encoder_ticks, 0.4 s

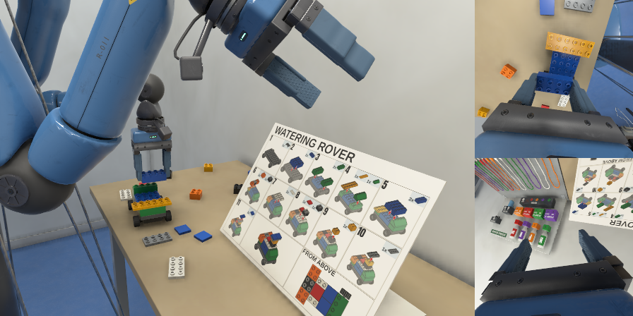R joints 4 12 141 0 -97 -32, 550 -249 411, 81 -6 -58, -25 86 -44, 94. L joints 0 -31 135 0 -104 113, 243 217 111, 0 1 -100, -92 -39 0, 62. Torso joints 741. Base. Camera 432 -645 449, 4 95 -32, 100 -3 3
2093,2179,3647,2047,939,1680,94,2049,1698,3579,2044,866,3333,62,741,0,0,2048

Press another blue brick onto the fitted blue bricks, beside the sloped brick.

2094,2179,3647,2047,939,1680,94,1984,1665,3583,2047,894,3398,52,741,0,0,2048
